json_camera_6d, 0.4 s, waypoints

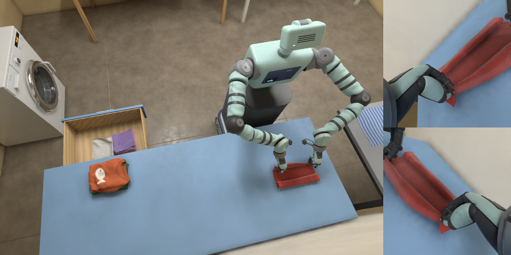R 514 233 1345, 7 41 91, 22 88 -42, 1, tips 14 35 103, 17 48 105, 4 47 105. L 701 211 1360, -7 44 89, -21 -88 42, 0, tips 14 -34 103, 18 -46 105, 3 -45 103. Base. Camera 2147, 0 -43 -90
{"right": {"position": [0.514, 0.233, 1.345], "rotation": [0.973, -0.227, 0.032, 0.220, 0.882, -0.418], "gripper": 0.001, "thumb": [0.014, 0.035, 0.103], "index": [0.017, 0.048, 0.105], "middle": [0.004, 0.047, 0.105]}, "left": {"position": [0.701, 0.211, 1.360], "rotation": [-0.974, 0.161, -0.161, -0.215, -0.881, 0.421], "gripper": 0.000, "thumb": [0.014, -0.034, 0.103], "index": [0.018, -0.046, 0.105], "middle": [0.003, -0.045, 0.103]}, "base": [0.000, 0.000, 0.000]}

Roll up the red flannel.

{"right": {"position": [0.519, 0.243, 1.301], "rotation": [0.974, -0.223, 0.030, 0.219, 0.905, -0.364], "gripper": 0.000, "thumb": [0.015, 0.046, 0.098], "index": [0.017, 0.038, 0.101], "middle": [0.004, 0.042, 0.102]}, "left": {"position": [0.704, 0.219, 1.324], "rotation": [-0.973, 0.164, -0.162, -0.214, -0.906, 0.366], "gripper": 0.000, "thumb": [0.015, -0.046, 0.098], "index": [0.017, -0.036, 0.101], "middle": [0.003, -0.043, 0.103]}, "base": [0.000, 0.000, 0.000]}
